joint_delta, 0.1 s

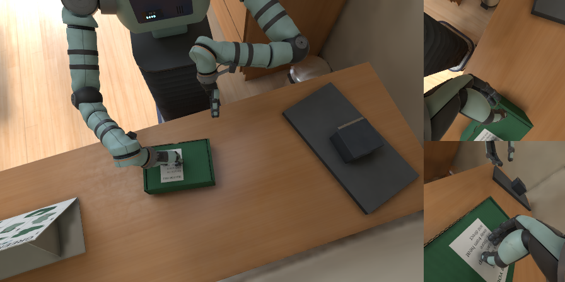R joints 54 24 -23 76 101 -104 -18, 546 -82 90, 1 -2 -100, 7 100 -2, 22, tips 12 22 104, 18 57 106, 4 57 106. L joints 64 44 -58 133 92 -130 -52, 437 99 169, 91 -10 -40, 40 -8 91, 18, tips 12 -24 105, 18 -55 106, 3 -54 105. Torso joints 248. Base. Camera 825 32 983, -34 4 -94, 20 98 -3

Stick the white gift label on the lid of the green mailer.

R487518492563516488548501t500501500i500500500m500501500 L499501502503501499500501t500500500i500500500m500500500 B500500500
